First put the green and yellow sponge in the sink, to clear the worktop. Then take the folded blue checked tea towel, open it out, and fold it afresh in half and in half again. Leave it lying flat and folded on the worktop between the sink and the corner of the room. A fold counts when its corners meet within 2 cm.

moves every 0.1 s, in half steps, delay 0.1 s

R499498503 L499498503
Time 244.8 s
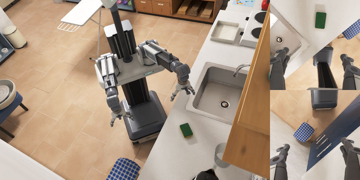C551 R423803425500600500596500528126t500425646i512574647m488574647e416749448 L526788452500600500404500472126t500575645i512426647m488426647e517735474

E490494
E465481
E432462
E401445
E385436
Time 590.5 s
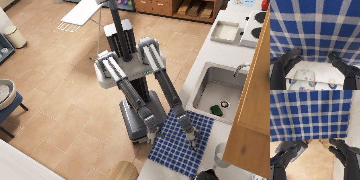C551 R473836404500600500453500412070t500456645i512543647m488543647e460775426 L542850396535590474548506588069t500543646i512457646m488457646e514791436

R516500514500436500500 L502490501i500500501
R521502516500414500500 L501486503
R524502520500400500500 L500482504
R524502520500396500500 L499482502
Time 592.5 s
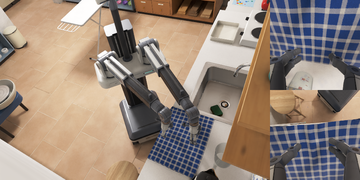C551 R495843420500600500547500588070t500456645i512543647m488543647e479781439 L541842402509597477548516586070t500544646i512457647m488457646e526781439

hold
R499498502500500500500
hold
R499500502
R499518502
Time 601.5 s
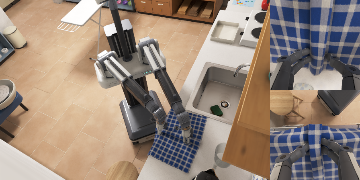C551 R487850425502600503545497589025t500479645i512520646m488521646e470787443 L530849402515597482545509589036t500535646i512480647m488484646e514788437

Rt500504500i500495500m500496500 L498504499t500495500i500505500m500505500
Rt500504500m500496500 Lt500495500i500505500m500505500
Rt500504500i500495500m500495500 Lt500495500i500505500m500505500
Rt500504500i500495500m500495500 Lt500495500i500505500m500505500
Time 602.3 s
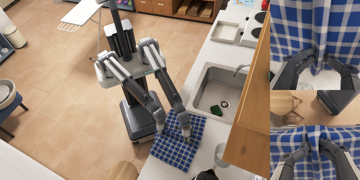C551 R487849425502600504545496589012t500485646i512513647m488514647e470787443 L530849402514597481545511589020t500530646i512490647m488495647e514787438

Ri500493499m500494499 Lt500495500i500506500
Ri500493499m500493499 Lt500495500i500506500
Ri500493499m500493499 Lt500495500i500506500
Ri500496500 Lt500495500i500505499
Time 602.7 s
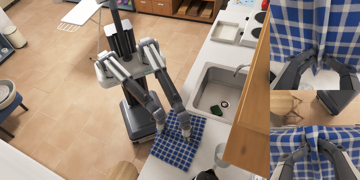C551 R487849426503600504545495589009t500483646i512509647m488509647e470786443 L530849402514597480545512588011t500525646i512496648m488499647e514787438

Ri500499500m500494500 Lt500494500i500502499
Ri500500499m500494499 Lt500494500
Rm500493499 Lt500494499
Rt500510496i500491496m500493496 Lt500494500
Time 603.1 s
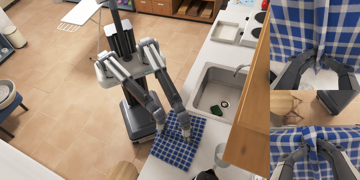C551 R487849426503600504545495589007t500483646i512508647m488506647e470786443 L530849402513597480545512588006t500521646i512497647m488499647e514788438

Rt500521491i500483493m500485492 Lt500493499
Rt500530484i500476488m500478487 Lt500495498i500504498m500504498
R498504499t500529484i500477488m500478487 Lt500483493i500514494m500512494
Lt500474486i500522488m500520488
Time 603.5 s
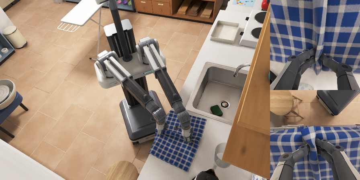C551 R487849425503600504545496589002t500485645i512504646m488505646e470787443 L530849402513597480545512588004t500519646i512497647m488499647e514788438

Lt500470484i500524486m500523486
hold
hold
hold
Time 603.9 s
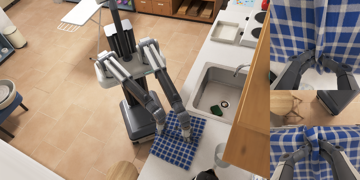C551 R487849425502600504545495589000t500486644i512504646m488504646e470787443 L530850402513597480545512588000t500516644i512500646m488501646e514788438

hold
hold
hold
hold
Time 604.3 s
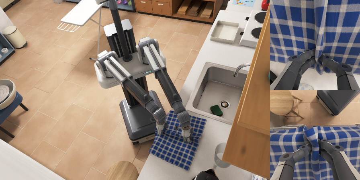C551 R487849425502600504545495589000t500486644i512504646m488504646e470787443 L530850402513597480545512588000t500516644i512500646m488501646e514788438

hold
hold
hold
hold
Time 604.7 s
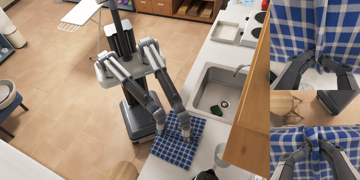C551 R487849425502600504545495589000t500486644i512504646m488504646e470787443 L530850402513597480545512588000t500516644i512500646m488501646e514788438

hold
hold
hold
R497502501 L502500501
hold
R497500501
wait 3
L503496503501500498500t500474486i500520488m500520488
L503492503t500483492i500508494m500508494
L503492503501500498500t500497498i500490499m500489499
L501494503t500506501i500479501m500479501
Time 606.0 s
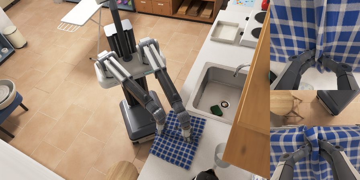C551 R487849425502600504545495589000t500486644i512504646m488504646e470786443 L530849402514597480545511589000t500515644i512500645m488500646e514787438

L501496503t500509502i500478501m500477501
Li500483502
L500498504t500504501i500493501m500493501
Li500499500
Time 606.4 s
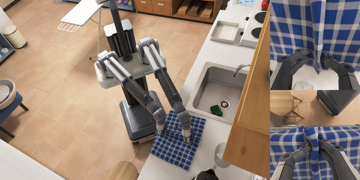C551 R487849425502600504545495589000t500486644i512504646m488504646e470786443 L531849402514597481545511589027t500522645i512479646m488479646e514787438

Li500501500
Lm500501500
hold
hold
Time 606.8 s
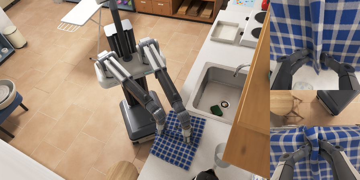C551 R487849425502600504545495589000t500486644i512504646m488504646e470786443 L531849403514597481545511589027t500522645i512479646m488478647e514787439

L499496502
hold
hold
hold
